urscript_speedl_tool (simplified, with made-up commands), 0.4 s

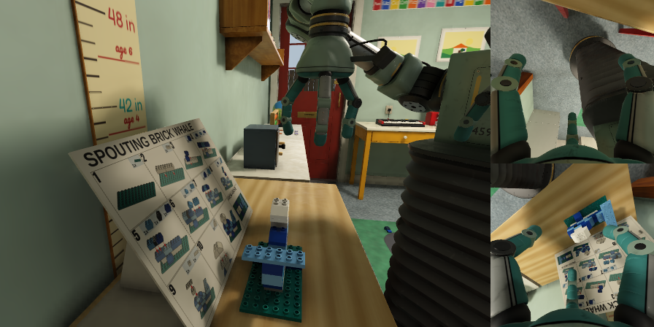R 128 67 451, -2 100 -1, -95 -2 -30, 103, tips 0 -60 147, 52 30 147, -52 30 147. L 363 57 308, 0 100 0, -53 0 85, 142, tips 0 82 147, 71 -41 147, -71 -41 147. Base. Camera 334, 0 27 96, 100 0 0

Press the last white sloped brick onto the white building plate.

right: speedl(in_tool([0.002, -0.035, 0.001, 0.01, -0.01, 0.00]), a=5)
right: rq_move(69)
right: set_thumb([0.000, 0.000, 0.000])
right: set_index([0.000, 0.000, 0.000])
right: set_middle([0.000, 0.000, 0.000])
left: speedl(in_tool([0.001, 0.001, 0.000, 0.00, 0.00, 0.00]), a=5)
left: rq_move(0)
left: set_thumb([0.000, 0.000, 0.000])
left: set_index([0.000, 0.000, 0.000])
left: set_middle([0.000, 0.000, 0.000])
set_base([0.000, 0.000, 0.000])
